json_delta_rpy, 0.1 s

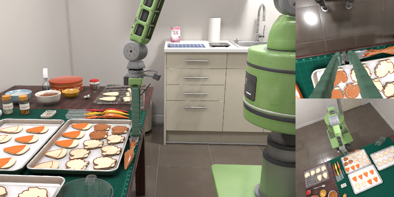R 625 -32 29, 0 10 -100, 0 100 10, 22. Camera 487 1159 517, 7 -96 -28, -100 -7 -1

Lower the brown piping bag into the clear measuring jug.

{"arm": {"grip": 0.00}}
